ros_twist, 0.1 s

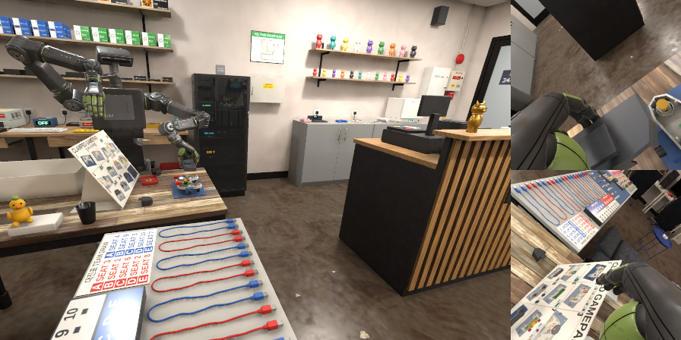R 424 -44 1107, 0 0 -100, 100 0 0, 96, tips 15 -12 123, 21 106 124, 4 106 125, -13 107 122, -28 104 102. L 426 337 827, -1 -2 -100, -4 -100 2, 61, tips 15 -9 124, 24 -85 125, 7 -85 125, -10 -43 56, -22 -42 51. Base. Camera 1747 138 1244, -86 40 -32, 41 91 4

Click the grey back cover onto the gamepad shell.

right_twist: {linear: {x: 0.000, y: 0.000, z: 0.000}, angular: {x: 0.00, y: 0.00, z: 0.00}}
right_gripper: {position: 0.096}
right_thumb: {thumb_x: 0.000, thumb_y: 0.000, thumb_z: 0.000}
right_index: {index_x: 0.000, index_y: 0.000, index_z: 0.000}
right_middle: {middle_x: 0.000, middle_y: 0.000, middle_z: 0.000}
right_ring: {ring_x: 0.000, ring_y: 0.000, ring_z: 0.000}
right_little: {little_x: 0.000, little_y: 0.000, little_z: 0.000}
left_twist: {linear: {x: 0.193, y: -0.068, z: 0.020}, angular: {x: 0.03, y: -0.02, z: -0.04}}
left_gripper: {position: 0.046}
left_thumb: {thumb_x: -0.010, thumb_y: 0.084, thumb_z: 0.036}
left_index: {index_x: 0.005, index_y: -0.044, index_z: 0.010}
left_middle: {middle_x: -0.002, middle_y: -0.044, middle_z: 0.015}
left_ring: {ring_x: 0.000, ring_y: 0.000, ring_z: 0.000}
left_little: {little_x: 0.000, little_y: 0.000, little_z: 0.000}
cmd_vel: {linear: {x: 0.000, y: 0.000}, angular: {z: 0.00}}
